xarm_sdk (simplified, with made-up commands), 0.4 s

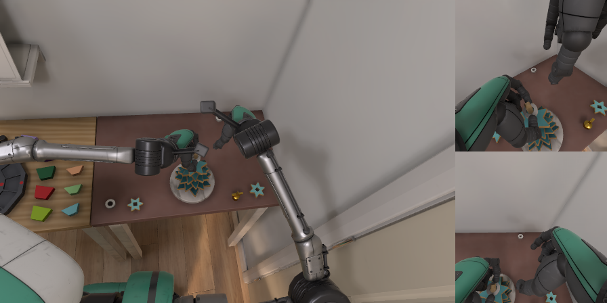R 497 -343 1071, 13 31 -94, 92 -38 0, 43, tips 15 7 124, 15 86 125, 6 44 74, -10 40 66, -21 39 59. L 468 -283 986, -5 -42 -91, -100 9 1, 11, tips 16 -27 106, 19 -62 108, 7 -45 63, -10 -43 56, -22 -41 51. Base. Camera 103 -249 1667, 49 -15 -86, -3 -99 15
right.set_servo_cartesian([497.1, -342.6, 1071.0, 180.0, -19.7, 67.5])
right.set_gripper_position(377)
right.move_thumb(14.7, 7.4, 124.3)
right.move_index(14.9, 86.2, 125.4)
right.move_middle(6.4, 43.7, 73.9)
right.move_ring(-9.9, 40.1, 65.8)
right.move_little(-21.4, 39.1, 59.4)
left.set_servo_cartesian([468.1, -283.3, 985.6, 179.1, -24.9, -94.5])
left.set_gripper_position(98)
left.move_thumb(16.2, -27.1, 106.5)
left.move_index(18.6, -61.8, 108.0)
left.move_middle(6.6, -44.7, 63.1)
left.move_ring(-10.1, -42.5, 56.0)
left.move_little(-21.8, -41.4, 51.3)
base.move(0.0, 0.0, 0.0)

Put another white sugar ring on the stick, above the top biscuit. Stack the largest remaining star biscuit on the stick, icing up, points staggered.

right.set_servo_cartesian([497.6, -341.0, 1071.5, 180.1, -19.7, 67.1])
right.set_gripper_position(379)
right.move_thumb(14.8, 7.3, 124.3)
right.move_index(14.9, 86.4, 125.4)
right.move_middle(6.4, 43.6, 73.5)
right.move_ring(-9.9, 40.0, 65.8)
right.move_little(-21.1, 39.1, 59.3)
left.set_servo_cartesian([468.2, -282.9, 948.2, 179.0, -25.0, -94.5])
left.set_gripper_position(0)
left.move_thumb(16.2, -30.1, 105.5)
left.move_index(19.6, -52.7, 103.0)
left.move_middle(6.6, -44.8, 63.1)
left.move_ring(-10.6, -42.1, 56.4)
left.move_little(-21.1, -40.5, 52.0)
base.move(0.1, 0.0, 0.0)
